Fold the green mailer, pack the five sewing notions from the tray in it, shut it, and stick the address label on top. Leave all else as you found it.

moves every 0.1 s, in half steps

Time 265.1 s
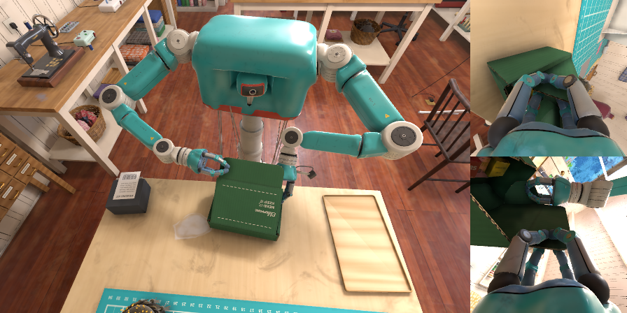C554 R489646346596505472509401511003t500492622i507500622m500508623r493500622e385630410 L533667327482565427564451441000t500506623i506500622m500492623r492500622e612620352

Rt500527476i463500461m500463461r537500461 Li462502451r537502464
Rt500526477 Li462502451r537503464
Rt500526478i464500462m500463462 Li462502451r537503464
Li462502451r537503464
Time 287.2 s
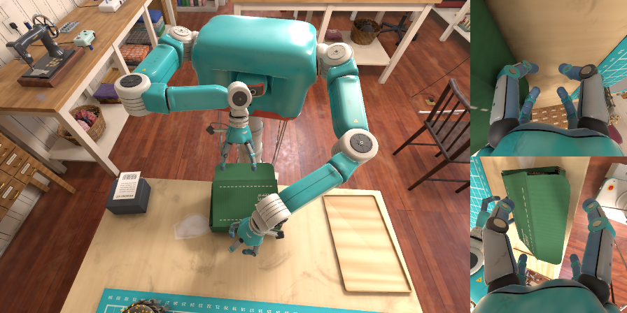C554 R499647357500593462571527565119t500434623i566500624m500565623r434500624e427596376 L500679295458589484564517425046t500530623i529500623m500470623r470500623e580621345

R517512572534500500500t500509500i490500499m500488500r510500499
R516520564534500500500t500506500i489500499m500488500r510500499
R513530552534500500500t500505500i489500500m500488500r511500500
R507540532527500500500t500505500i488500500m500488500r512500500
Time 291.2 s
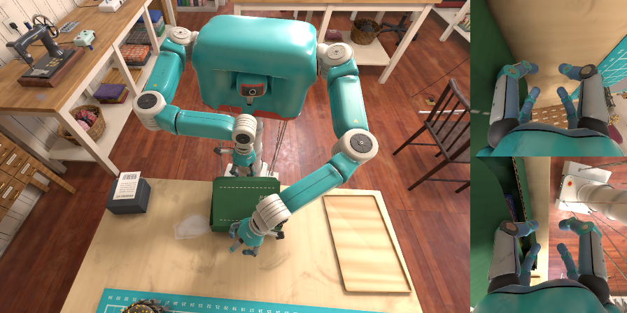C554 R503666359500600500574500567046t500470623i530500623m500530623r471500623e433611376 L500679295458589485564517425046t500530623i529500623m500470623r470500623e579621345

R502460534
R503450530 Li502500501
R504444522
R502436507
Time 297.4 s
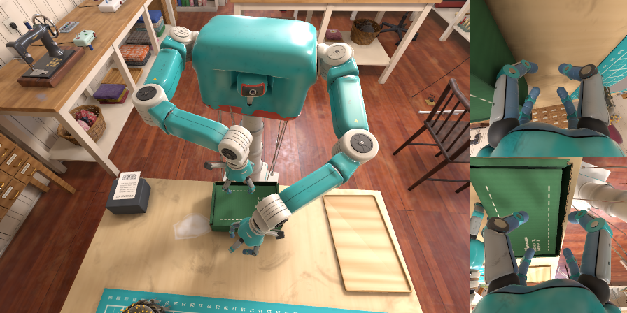C554 R500656339505600505571493570081t500453623i546500623m500546623r454500623e431604375 L500679295458589484564517425046t500530623i531500623m500470623r470500623e580621345

R393482525470494469500t500505500i488500500m500488500r512500500e333530558 Li499500500
R388484528467494466500t500507500i495500500m500495500r505500500e336532580
R390484528467494466500t500512500i495500500m500495500r505500500e343530604
R390486528467492466500t500509500i499500500m500499500r501500500
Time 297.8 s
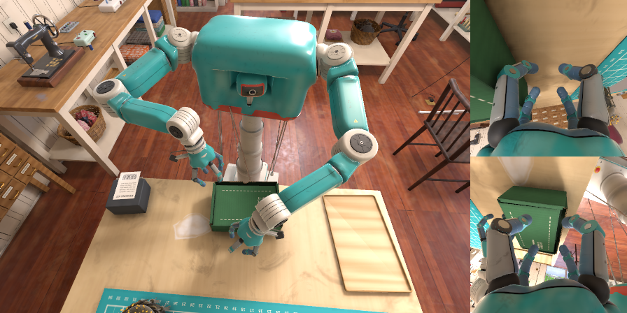C554 R474652344531593479566495575062t500460623i535500623m500535623r466500623e396610392 L500680295458589485564517425046t500530623i530500623m500470623r470500623e580621345

R390488530467494473500t500510498i482500495m500482495r518500495
R391494533467498479500t500502500i498500500m500498500r502500500
R400500538467502492500t500508498i490500497m500489497r510500497
R405510543469508505500t500500501i506500502m500506502r494500502
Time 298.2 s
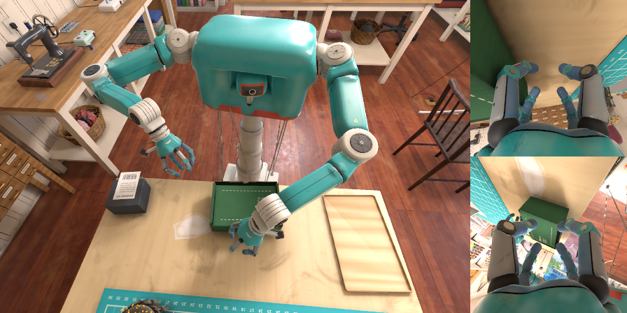C554 R451650350545579458564504576045t500469623i527500622m500527622r474500622e374612421 L500679295458589484564517425046t500530623i530500623m500470623r470500623e579621345

R408516546471512512500
R409518549472514514500
R410518551472514516500
R410520551471514518500i501500500e487452607
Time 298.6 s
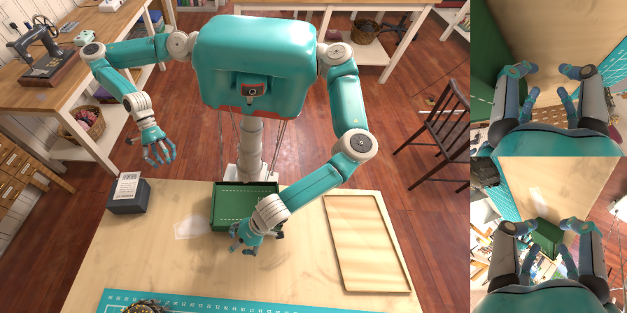C554 R433654358534573440569524568049t500469623i531500623m500531623r470500623e366606447 L500680295458589484564517425046t500530623i530500623m500470623r470500623e579621345

R413518548474514517500r499500500e500450594
R418516546474514517500e504458585
R434514538479512514500e508470561
R456508526485506508500
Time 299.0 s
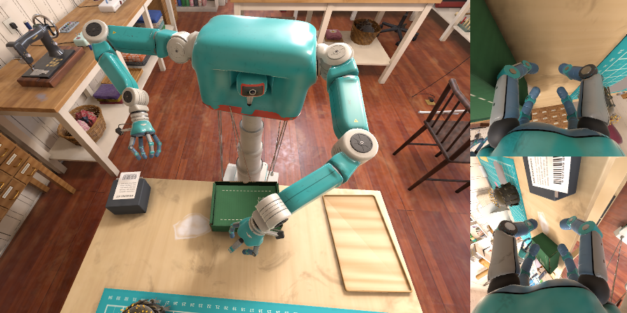C554 R415658368518562424571545554050t500468623i532500623m500531623r469500623e367597465 L500679295458589484564517425046t500530623i530500623m500470623r470500623e579621345

R474506515490504505500e504512533
R477504514492504506500e505538544
R472504516492504506500e509546551
R471504518492504506500e510542549
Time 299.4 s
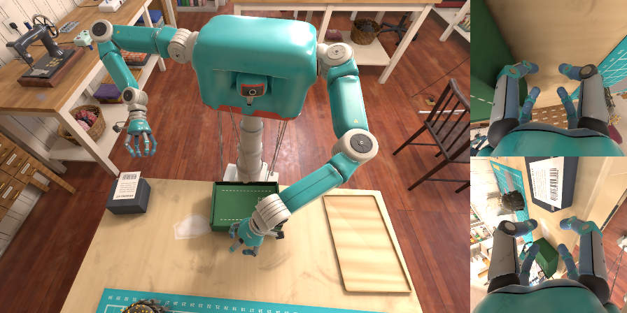C554 R407660371513556418571552547050t500468623i532500623m500531623r469500623e368602474 L500679295458589484564517425046t500530623i530500623m500470623r470500623e579621345

R470508516490506505500e513550552
R455518515483508507500e531596573
R441532513476508509500e552632588
R450546499475506507500e557636558
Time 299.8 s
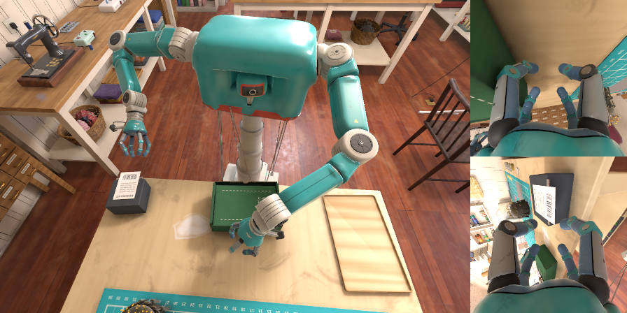C554 R397664374506547412570561537050t500468623i532500623m500531623r469500623e375620488 L500680295458589484564517425046t500530623i529500623m500470623r470500623e579621345

R475548480478504504500
R493530477487502502500
R499508491496500501500
hold
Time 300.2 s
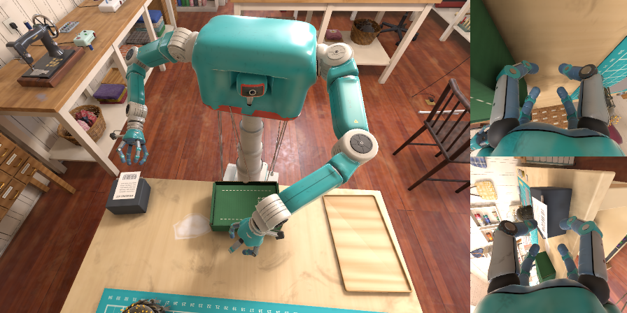C554 R394671371503537407569566529050t500468623i532500623m500531623r469500623e381636490 L500680295458589485564517425046t500530623i529500623m500470623r470500623e580621345

hold
hold
hold
R501506484496500499500
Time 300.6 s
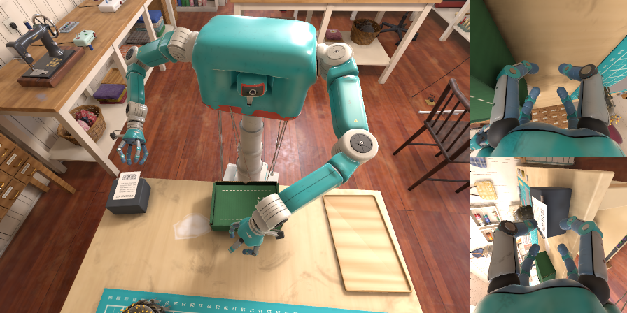C554 R394671371503537407570566529050t500468623i532500623m500531623r469500623e381636490 L500680295458589484564517425046t500530623i529500623m500470623r470500623e580621345

R501514469494500500500e515546478
R501512463496498501500e515546471
R503504463
R503500465498500499500
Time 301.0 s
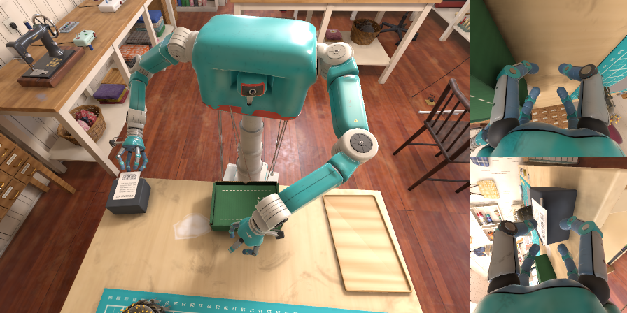C554 R394674363504534406569567527050t500468623i532500623m500531623r469500623e383644484 L500680295458589484564517425046t500530623i529500623m500470623r470500623e580621345

R502498467e507528471
R502496482
R502496494
hold
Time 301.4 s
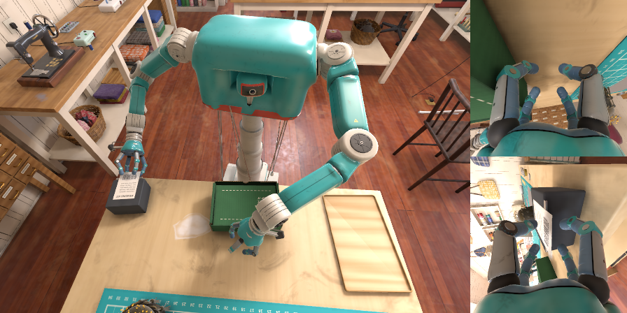C554 R394674359504534406570567527050t500468623i532500623m500531623r469500623e384648480 L500680295458589484564517425046t500530623i529500623m500470623r470500623e579621345

hold
Rt500505500i496500500m500495500r504500500
Ri495500500r505500500
Rt500506500m500494500r505500500
Rt500506500i495500500m500494500r505500500
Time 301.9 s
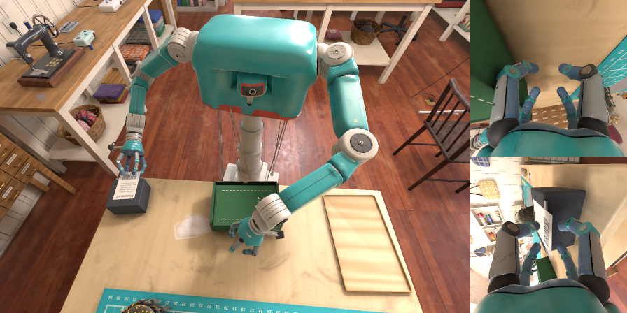C554 R394674358504534406570567527041t500473623i528500623m500527623r473500623e384648480 L500680295458589484564517425046t500530623i529500623m500470623r470500623e579621345

Rt500505500i495500500m500494500r505500500
Rt500506500i495500500m500494500r505500500
Rt500505500i495500500m500494500r505500500
Rt500505500i495500500m500494500r505500500
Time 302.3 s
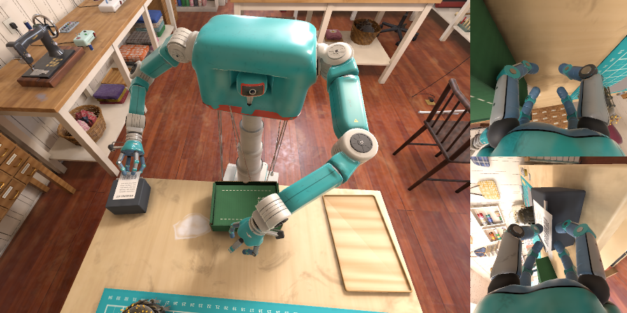C554 R394674358504534406570567527028t500480623i523500623m500521624r478500623e384648480 L500680295458589484564517425046t500530623i529500623m500470623r470500623e579621345

Rt500505500i495500500m500494500r505500500
Rt500505500i495500500m500494500r505500500
Rt500505500i495500500m500494500r505500500
Rt500505500i495500500m500494500r505500500
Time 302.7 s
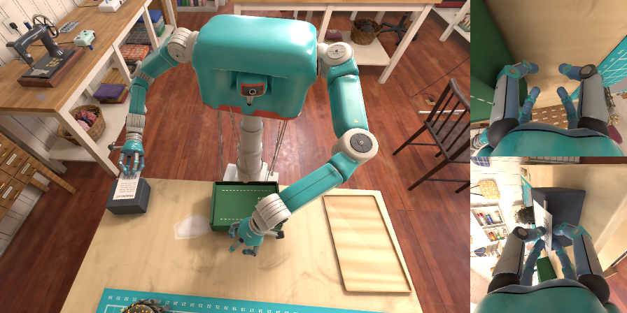C554 R394674358504534406570567527017t500485623i518500623m500515624r482500623e384648480 L500680295458589484564517425046t500530623i529500623m500470623r470500623e579621345

Rt500505500i495500500m500494500r506500500
Rt500506500i495500500m500494500r506500500
Rt500506500i495500500m500493499r506500500
Rt500506500i494500500m500493499r506500500
